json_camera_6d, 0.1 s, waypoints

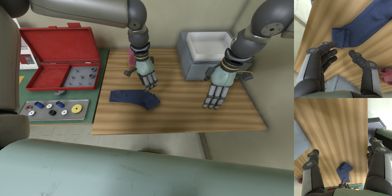R 275 -30 514, 0 52 85, -14 84 -52, 126, tips 0 -76 145, 23 74 147, 0 73 147, -23 74 147. L -2 -68 581, 12 66 74, -58 -56 59, 30, tips 0 25 145, 23 -23 147, 0 -23 146, -23 -23 147. Base. Camera 585, 0 -53 -85
{"right": {"position": [0.275, -0.030, 0.514], "rotation": [0.989, 0.126, -0.072, -0.145, 0.844, -0.517], "gripper": 0.126, "thumb": [0.000, -0.076, 0.145], "index": [0.023, 0.074, 0.147], "middle": [0.000, 0.073, 0.147], "ring": [-0.023, 0.074, 0.147]}, "left": {"position": [-0.002, -0.068, 0.581], "rotation": [-0.805, 0.500, -0.318, -0.581, -0.560, 0.591], "gripper": 0.030, "thumb": [0.000, 0.025, 0.145], "index": [0.023, -0.023, 0.147], "middle": [0.000, -0.023, 0.146], "ring": [-0.023, -0.023, 0.147]}, "base": [0.000, 0.000, 0.000]}

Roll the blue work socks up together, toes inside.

{"right": {"position": [0.275, -0.030, 0.514], "rotation": [0.989, 0.126, -0.071, -0.145, 0.844, -0.516], "gripper": 0.126, "thumb": [0.000, -0.076, 0.145], "index": [0.023, 0.074, 0.147], "middle": [0.000, 0.074, 0.147], "ring": [-0.023, 0.074, 0.147]}, "left": {"position": [0.018, -0.026, 0.590], "rotation": [-0.814, 0.489, -0.314, -0.579, -0.726, 0.371], "gripper": 0.028, "thumb": [0.000, 0.024, 0.145], "index": [0.023, -0.022, 0.147], "middle": [0.000, -0.022, 0.146], "ring": [-0.023, -0.022, 0.147]}, "base": [0.000, -0.001, 0.000]}
